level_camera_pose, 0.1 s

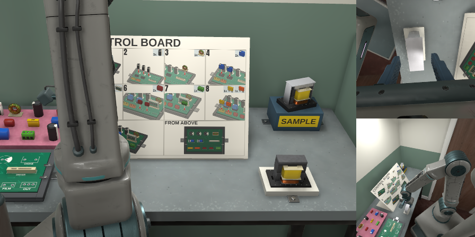R -155 569 721, 0 100 0, -5 0 100, 56. Camera 672, 2 54 84, 100 -3 0
R461642430500600500495500600056

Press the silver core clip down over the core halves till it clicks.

R461642430500600501495499600056
